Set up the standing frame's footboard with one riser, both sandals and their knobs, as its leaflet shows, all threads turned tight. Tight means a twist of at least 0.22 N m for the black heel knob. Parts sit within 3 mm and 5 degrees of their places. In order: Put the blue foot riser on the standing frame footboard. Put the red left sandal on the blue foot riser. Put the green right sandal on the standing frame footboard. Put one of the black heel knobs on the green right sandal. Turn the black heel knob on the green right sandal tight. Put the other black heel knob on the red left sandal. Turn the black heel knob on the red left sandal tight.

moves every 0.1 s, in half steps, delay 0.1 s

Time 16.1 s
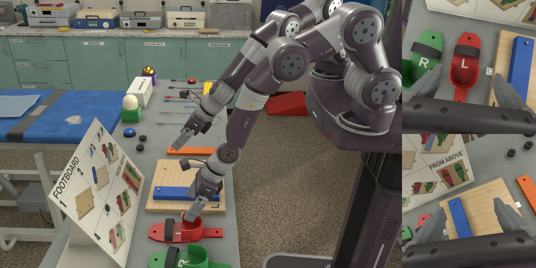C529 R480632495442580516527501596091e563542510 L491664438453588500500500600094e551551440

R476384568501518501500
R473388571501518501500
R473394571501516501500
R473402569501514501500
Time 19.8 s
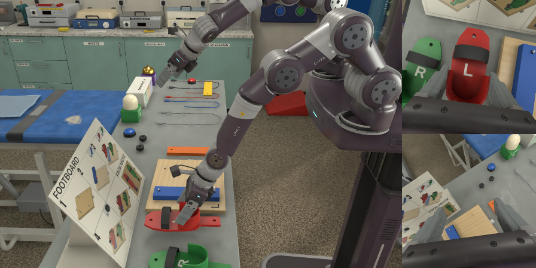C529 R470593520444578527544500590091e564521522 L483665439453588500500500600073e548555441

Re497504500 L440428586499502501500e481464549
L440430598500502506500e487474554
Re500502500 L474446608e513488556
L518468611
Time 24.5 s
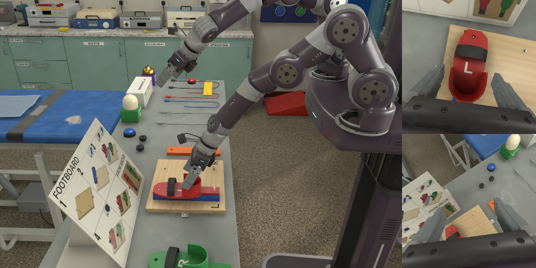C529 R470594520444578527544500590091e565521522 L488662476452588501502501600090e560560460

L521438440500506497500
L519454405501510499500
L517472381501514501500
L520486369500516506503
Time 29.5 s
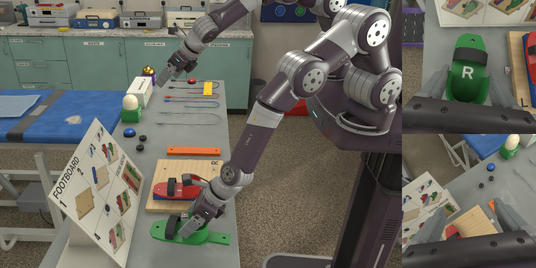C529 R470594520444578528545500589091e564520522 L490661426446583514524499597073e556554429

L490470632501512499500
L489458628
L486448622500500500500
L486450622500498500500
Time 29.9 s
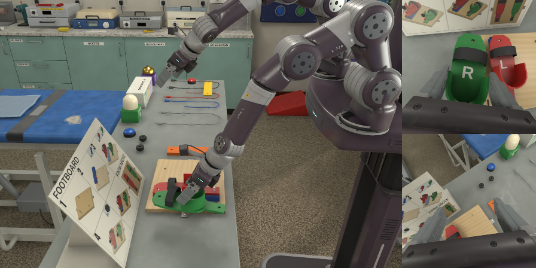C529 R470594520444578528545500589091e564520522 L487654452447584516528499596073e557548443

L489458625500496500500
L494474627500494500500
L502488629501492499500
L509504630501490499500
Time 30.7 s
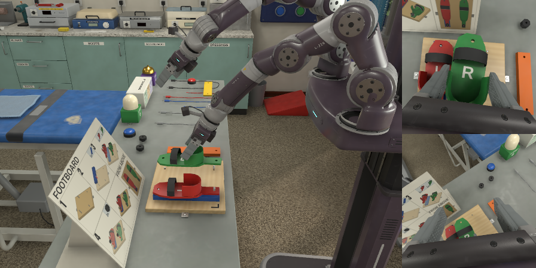C529 R470594520444578528545500589091e564520522 L487654502447584504509501600073e562560472

Re497498500 L493522582503486508500e490548557
Re497498500 L497530558e487538543
L502544535
L503544514
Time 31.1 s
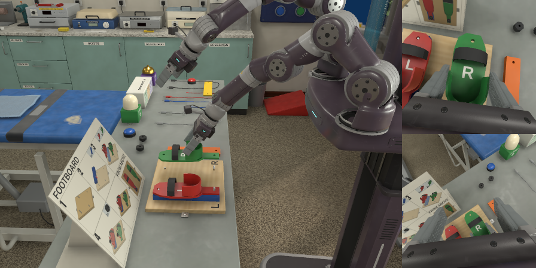C529 R470594520444578528545500589091e564519521 L486661516444583501502500600073e560569482

Re497500500 L501534501500500503500e493528507
L500516497
L503506497
hold
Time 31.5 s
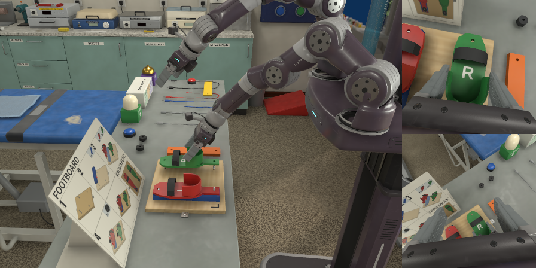C529 R470594520444578528545500589091e563519521 L486666516443582501502500600073e560573483

hold
hold
L501496499
L500496497
L501496496
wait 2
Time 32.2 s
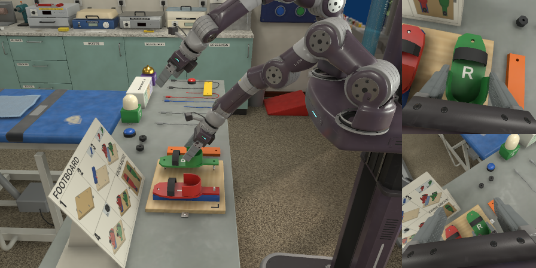C529 R470594520444578528545500589091e563519521 L486666516443582501502500600073e560573483

hold
L501500499
L501506499
L501508501501502499500
L503510500
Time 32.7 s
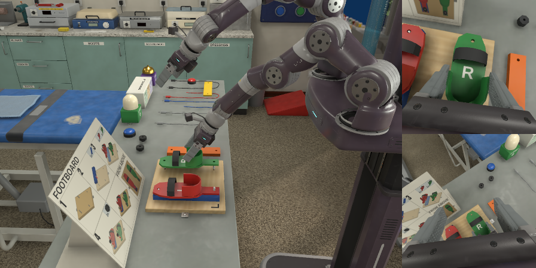C529 R470594520444578528545500589091e563519521 L486667516443582501502500600073e559574483

L503510500
L501508499
L503508500
L503508500e496508504
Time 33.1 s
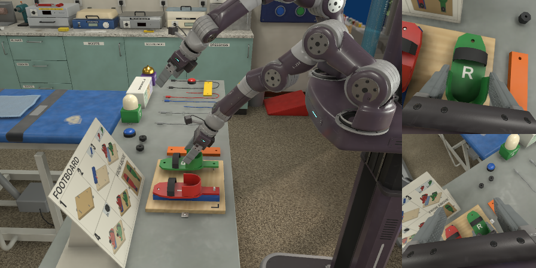C529 R470594520444578528545500589091e563519521 L486670516444583502503500600073e559576483

Re497500500 L503508500e496506504
L503510497e494508503
Re497500500 L501510499e496510502
Re497498500 L501510499e499512501
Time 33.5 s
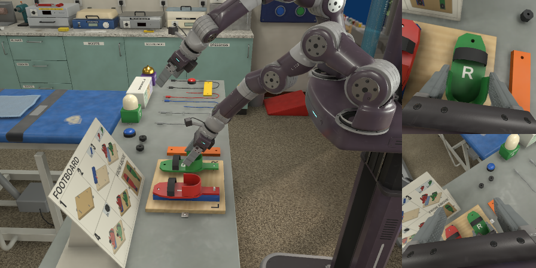C529 R470594520444578528545500589091e563519521 L486672516444582502503500600073e558577483

L503508500e499512501
Re497500500 L503508500e499512501
L503508500e499510501
Le499506501
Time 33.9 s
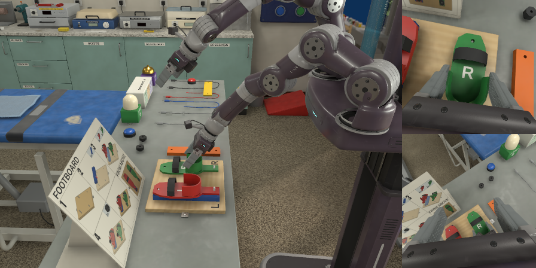C529 R470593520444578528545500589091e563518521 L486675516443582502503500600073e558580484

L503502500500500500500
hold
hold
L503498500500500500500
hold
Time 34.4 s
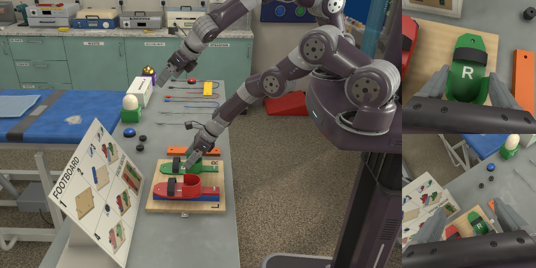C529 R470594520444578528545500589091e563518521 L486675516443582502502499600073e558580484

hold
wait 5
L503498500500500500517
hold
hold
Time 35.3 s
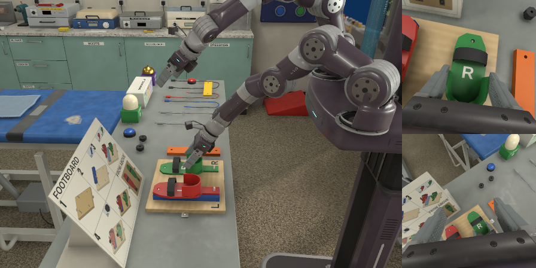C529 R470594520444578528545500589091e563518521 L486675516443582502502499600090e559580484

L501498499
hold
L506490497
L513476495500502500500
L520456497
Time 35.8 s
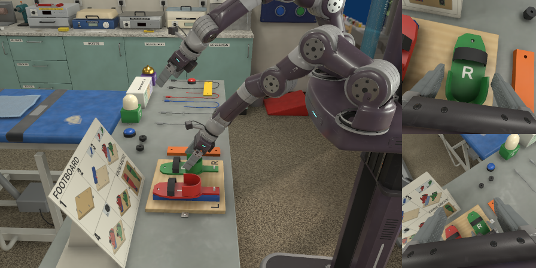C529 R470594520444578528545500589091e563518521 L486673516443582502502499600090e559578483

L527440495500500500500
L519432477500492500500
L504434446500484500500
L485444414499476501500
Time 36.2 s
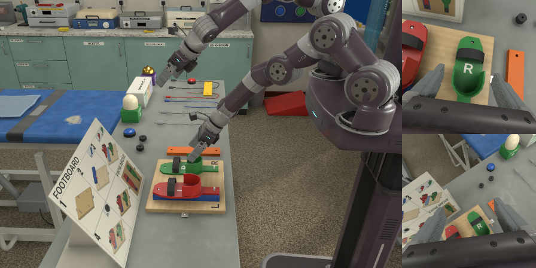C529 R470594520444578528545500589091e563518521 L490662513443582501500499600090e563565480

L471456392499470501503
L460468379499468501500
L459472375497466503500
L459478375497466503500
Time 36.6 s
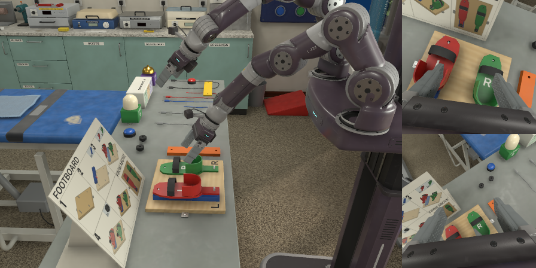C529 R470594520444578528545500589091e563518521 L483653491443581489480499598093e560559471

Re499500499 L460484374497466503500e479502455
L460490374497468503500
L462496372497470503500
L463504376497472503500
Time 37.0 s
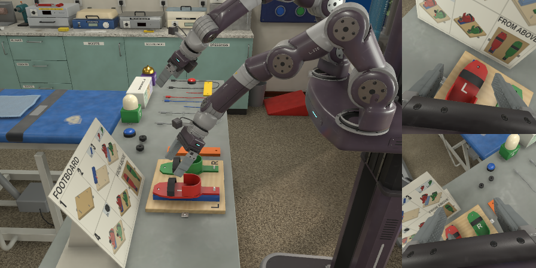C529 R470594520444578528545500589091e563518521 L475651466445580475459500591093e555559461

L466508382496476504500
L471508397496480504500
L475506413497484503500
L484506435497488503500
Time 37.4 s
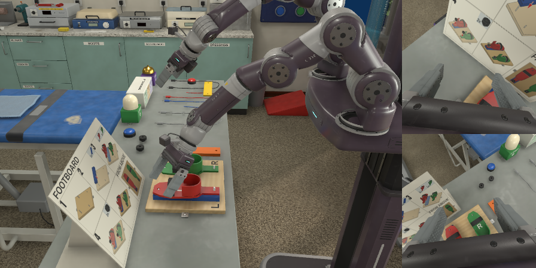C529 R470594520444578528545500589091e563518521 L467653443449579466445500583093e549563453

L489502456499492501500
L495500476499496501500
hold
hold
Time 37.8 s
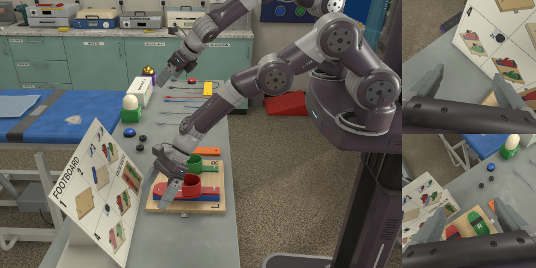C529 R470594520444578528545500589091e563518521 L465654435450578463441500581093e548564451

hold
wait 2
L503498503
hold
hold
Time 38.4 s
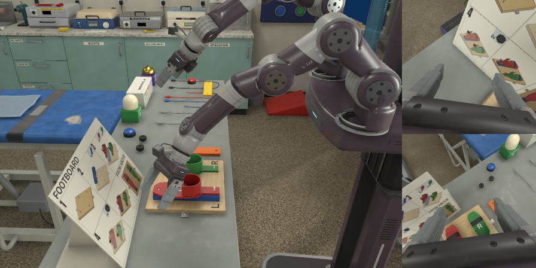C529 R470594520444578528545500589091e563518521 L465654435450578463441500581093e548564451

hold
B500499500
B501493500
B503484500
B506472501
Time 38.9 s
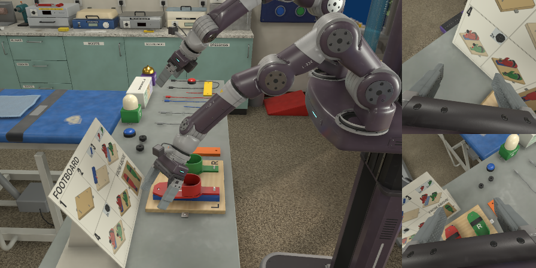C529 R470593521444578528545500589091e563518524 L465654437450578463441500581093e547564454

B508462501
B509453501
B510445500
B511439500
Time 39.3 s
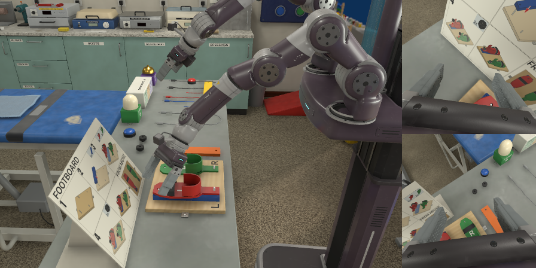C529 R468594541444578528545500589091e561518543 L463654456450578463441500581093e546564473

B513435501
B513432501
B513430501
B513431501
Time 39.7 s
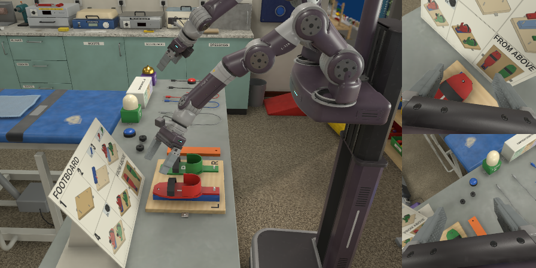C529 R465594569444578528544500590091e558518571 L461654484450578463440500580093e543564501

B513433501
L503498500 B512438501
B511443500
B510451500
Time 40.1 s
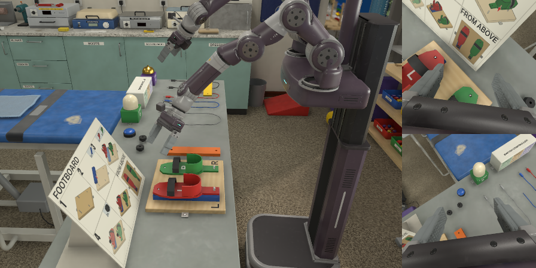C529 R463594596444578527544500590091e556518597 L458654511450578462440501580093e541564527

B508459500
B506469501
B504479501
B502490500
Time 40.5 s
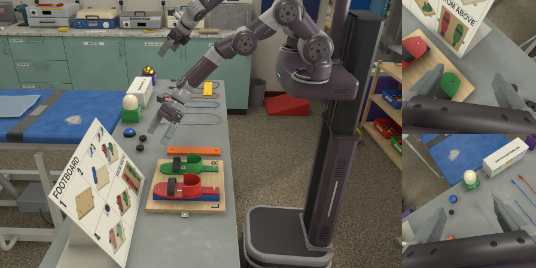C529 R461594610444578527544501590091e554518611 L457654525450578462440501580093e539564541

B505495500
B514493500
B526486500
B537479500
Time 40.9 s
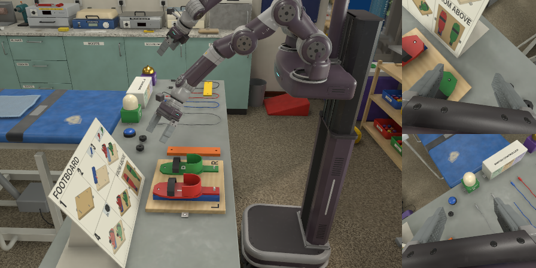C529 R458593611443578528544500590091e549518615 L453653527450578463440500580093e534565545

B546474500
B553470500
B556468499
B556468500
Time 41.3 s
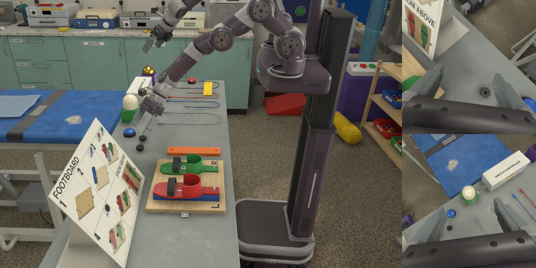C529 R439594625444578527544500590091e535518625 L435654540450578462440500580093e520565555

B554469500
B550472500
B542476499
B532482499
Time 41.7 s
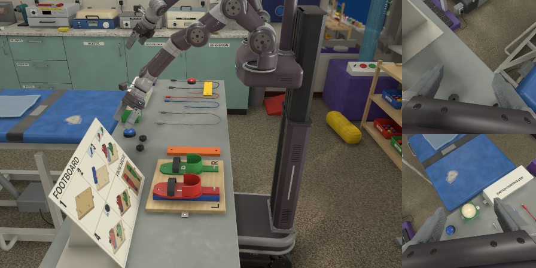C529 R416594641444578527544500590091e510518643 L412654556450578462440501580093e495564572

B521488500
hold
hold
hold
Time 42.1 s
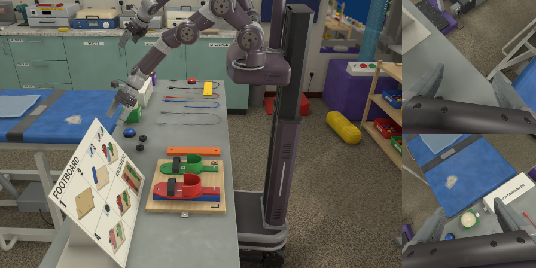C529 R412594645444578527544500590091e506518646 L407654560450578462440501580093e490564576

hold
hold
hold
hold
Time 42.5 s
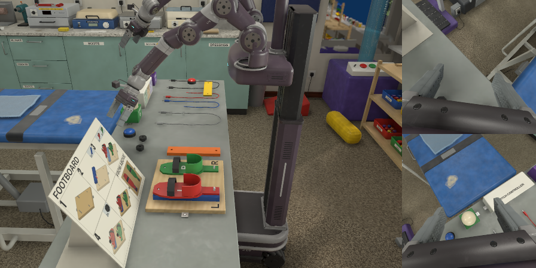C529 R412594644444578528544500590091e505518646 L408654559450578462440500580093e490564576

hold
hold
hold
hold
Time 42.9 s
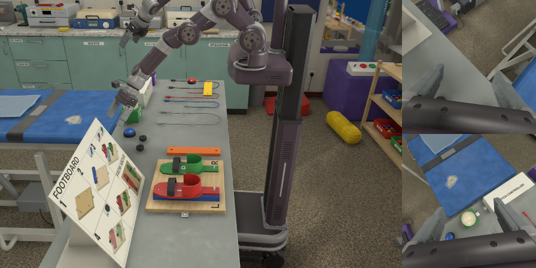C529 R412593644444578527544500590091e505518646 L408654559450578462440500580093e490564576

L513502498504486496493
L525506497510470493479
L539510493517452488500
L551514493522438485490
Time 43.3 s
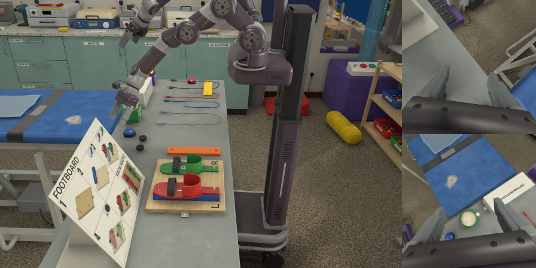C529 R412594644444578527544500590091e505518646 L412655558461583459426499567072e488563576

L558514494528426485500
L558516497534422488495
L552518500535420492500
L545518502535420498500
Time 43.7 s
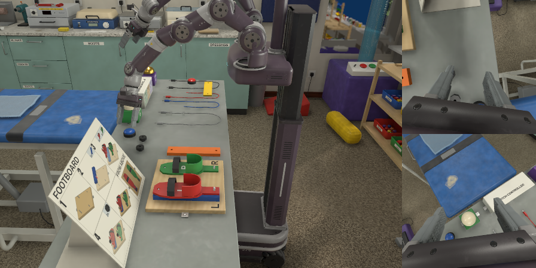C529 R412594644444578527544500590091e505518646 L423659557490593466402496519057e483562574

L541518503534420502500
L535516503533418504500
L530516504531418505500
L524518504527420506500
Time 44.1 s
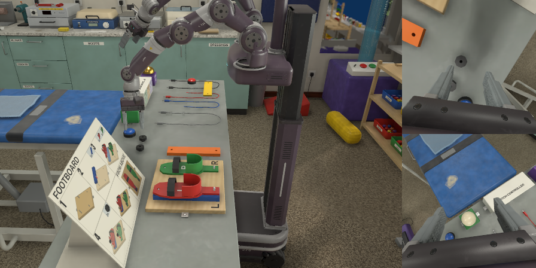C529 R412594644444578527544500590091e505518646 L430663558501599487408496460057e483562567

L520528502523432508500
L516538501517446505500
L511540500510470504500
L504532501
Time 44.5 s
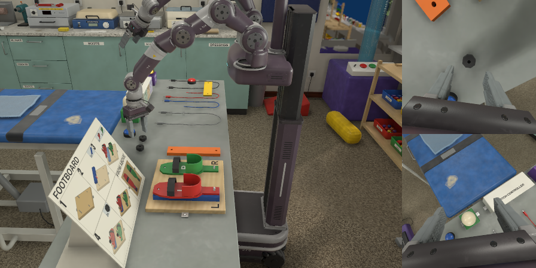C529 R412594644444578527544500590091e505518646 L433670558500600500431500428057e483565563

L501518501
L501506501500500500500
hold
hold
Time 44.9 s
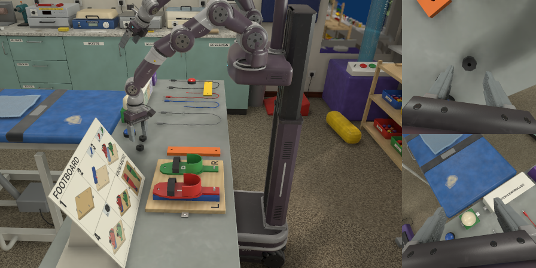C529 R412594644444578527544500590091e505518646 L432673558500600500431500427057e483568563

L506514500
L506534497
L504550498
L503554500
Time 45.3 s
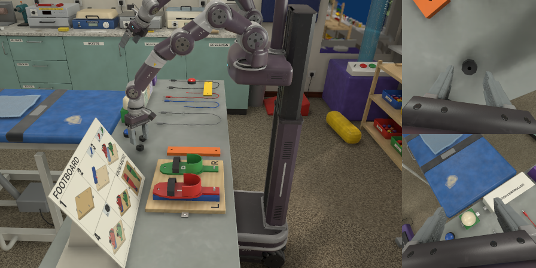C529 R412594644444578527544500590091e505518646 L433679558500600500431500428057e482573562

L503548500
L503536500499500501500
L501516501
L503504503499500501460
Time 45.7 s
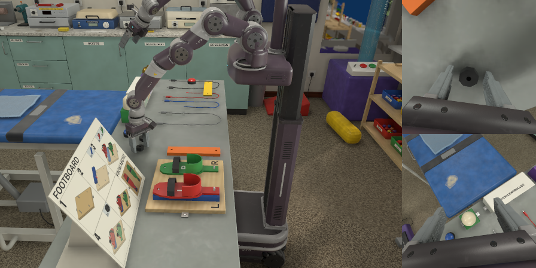C529 R412594644444578527544500590091e505518646 L433688557500600500431500428057e482580563

L501496501500500500460
L503498500500500500460
L503498500500500500468
L501498501
hold
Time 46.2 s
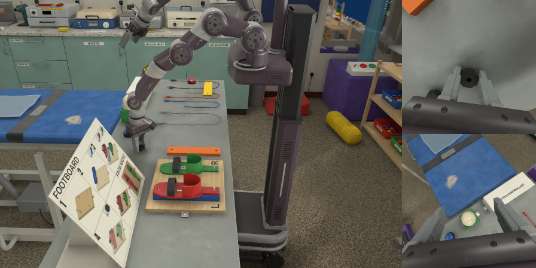C529 R412594644444578527544500590091e505518646 L433688557500600500431500428032e481580563

hold
hold
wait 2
L503480500
L503462500
